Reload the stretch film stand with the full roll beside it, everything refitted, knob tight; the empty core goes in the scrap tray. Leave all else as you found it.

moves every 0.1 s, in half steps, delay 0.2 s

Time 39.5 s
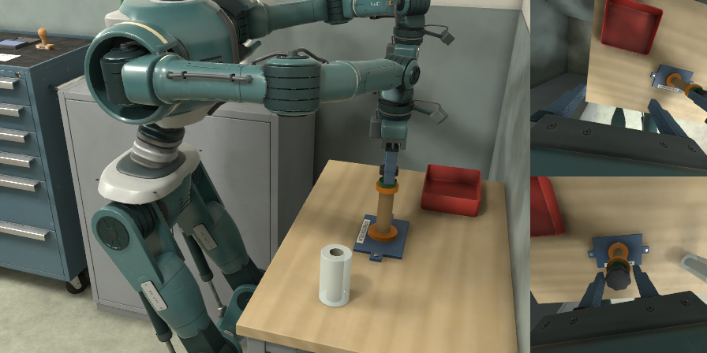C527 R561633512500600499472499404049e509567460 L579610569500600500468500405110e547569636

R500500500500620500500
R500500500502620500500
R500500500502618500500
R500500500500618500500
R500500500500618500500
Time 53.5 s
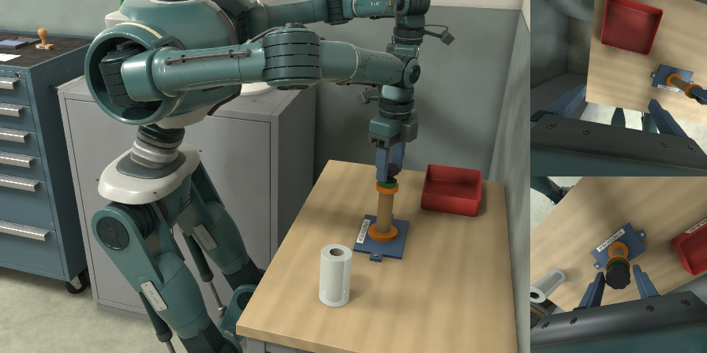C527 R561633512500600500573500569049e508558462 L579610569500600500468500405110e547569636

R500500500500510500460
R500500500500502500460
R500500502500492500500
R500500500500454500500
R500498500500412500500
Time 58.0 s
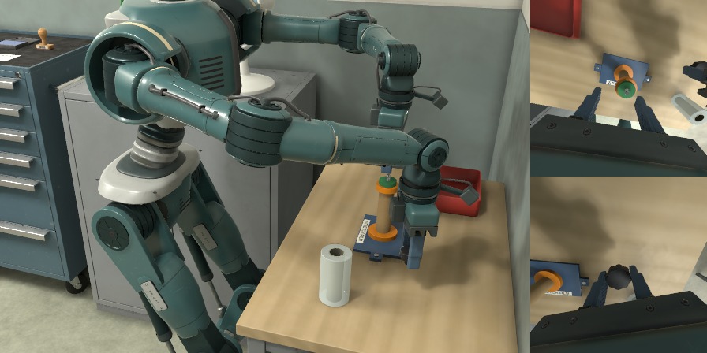C527 R563655464499600500498500400038e496579441 L562628515500600500468500405060e554576591

R503550488498514500500e507518512
R502530496500512500500
R500514500 L500500500
R500504502500502498500
hold
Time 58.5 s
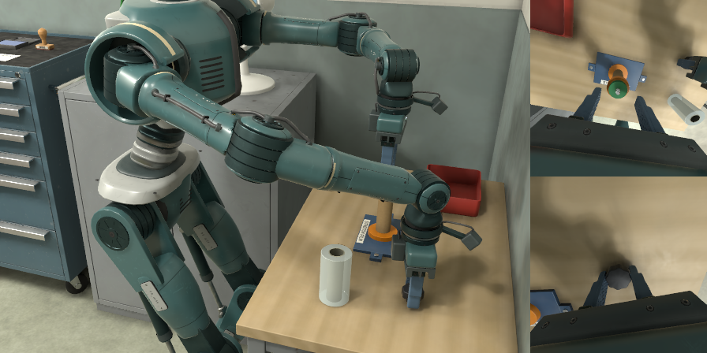C527 R564668458499600500485500401038e496586442 L561629512500600500468500405060e553577587

R500502500500500500500
hold
hold
R498502502500500500516 L504522502
L506542502502500498500
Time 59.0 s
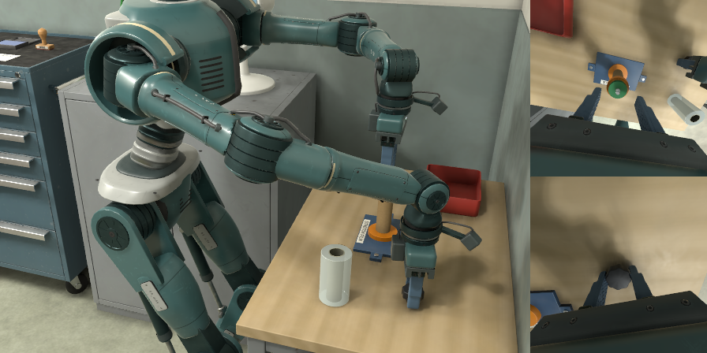C527 R564668458500600499485499401038e496586442 L561629512500600500468500405060e553577587

R500502500 L504548502
R500496500500500500518 L500536500500500500460
R500476500 L500520500500500500460
R498452500 L500508500500500500460
R488430501 L500502500500500500460
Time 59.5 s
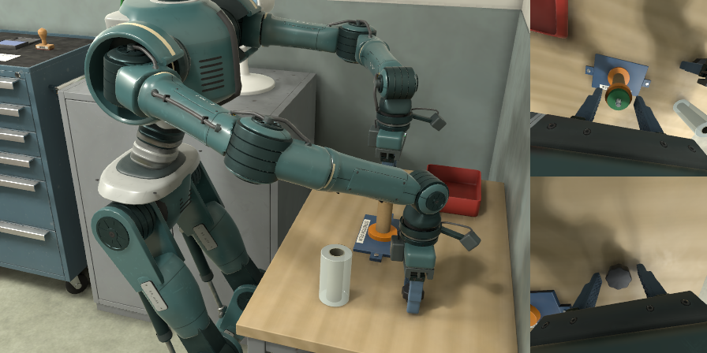C527 R563668458500600499485499401067e496586442 L562638512501600501468501405052e553581587

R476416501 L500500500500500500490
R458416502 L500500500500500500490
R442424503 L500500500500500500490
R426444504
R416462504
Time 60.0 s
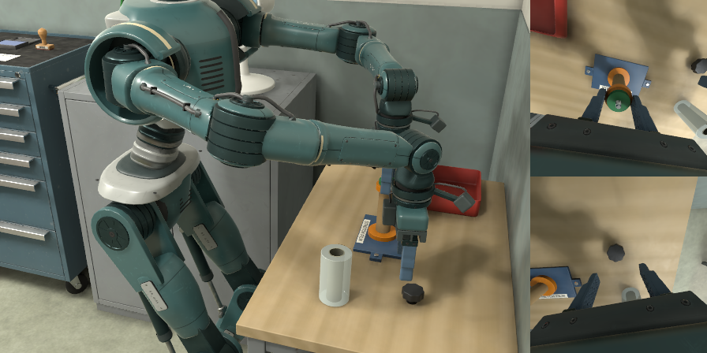C527 R557649459500600499485499401070e490577435 L562639512501600501468501405045e553581587

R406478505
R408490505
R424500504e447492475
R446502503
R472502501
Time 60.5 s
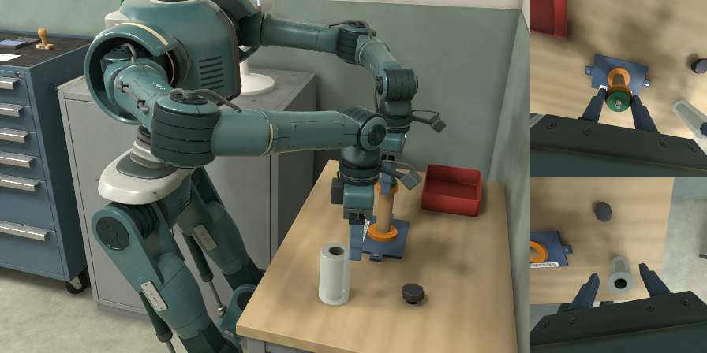C527 R534641460500600499485499401070e472571424 L562639512501600501468501405045e553581587

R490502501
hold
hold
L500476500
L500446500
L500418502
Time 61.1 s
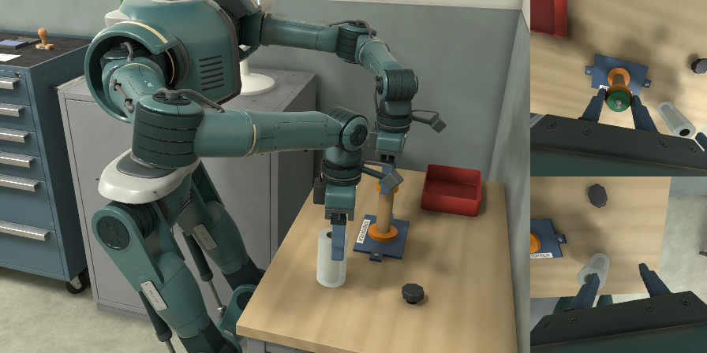C527 R529641460500600500485499401070e467570422 L562639512501600501468501405045e553581587

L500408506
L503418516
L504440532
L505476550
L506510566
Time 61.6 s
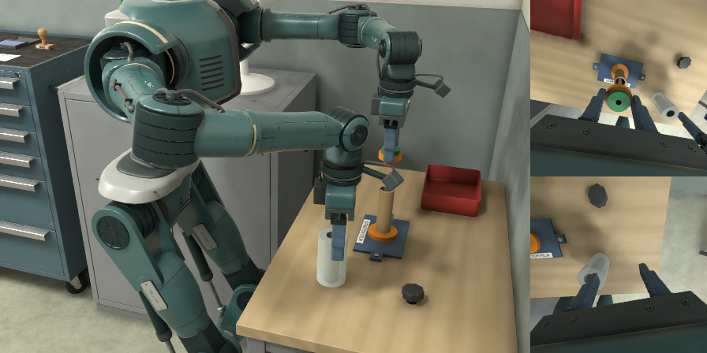C527 R529641460500600500485500401070e467570422 L562619514501600500468501405045e553571588

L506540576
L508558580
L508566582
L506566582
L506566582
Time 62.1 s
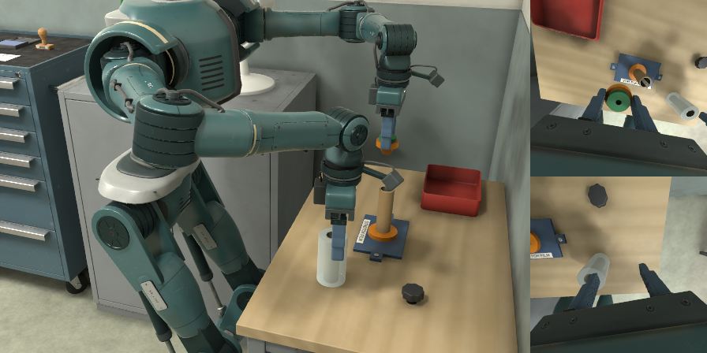C527 R529641460500600500485500401070e467571422 L564623531501600500468501405045e555574605

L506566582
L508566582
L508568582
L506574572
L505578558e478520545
